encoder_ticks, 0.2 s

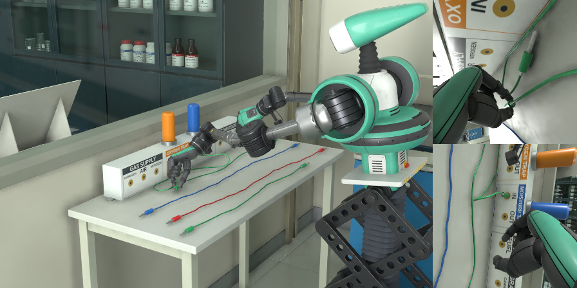R joints 67 44 -67 109 27 -72 3, 589 -158 904, 41 -51 -76, 71 70 -9, 16, tips 15 25 124, 15 69 125, 6 44 74, -10 40 66, -21 39 59. L joints 71 8 -70 45 9 -94 49, 641 222 805, -29 58 -76, -89 -45 0, 0, tips 13 -35 125, 21 -56 127, 6 -44 69, -10 -40 61, -21 -39 55. Torso joints 231. Base. Camera -616 1866 1574, 53 -80 -29, -83 -55 0
2808,2552,1290,3289,2360,1234,2078,16,15,25,124,15,69,125,6,44,74,-10,40,66,-21,39,59,2860,2138,1249,2557,2156,981,2607,0,13,-35,125,21,-56,127,6,-44,69,-10,-40,61,-21,-39,55,231,0,0,2048

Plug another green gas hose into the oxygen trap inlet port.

2808,2553,1290,3290,2360,1233,2079,16,15,25,124,15,69,125,6,44,74,-10,40,66,-22,39,59,2866,2216,1245,2730,2167,956,2515,0,16,-50,120,19,-39,120,6,-44,66,-10,-40,59,-21,-39,53,231,0,0,2048
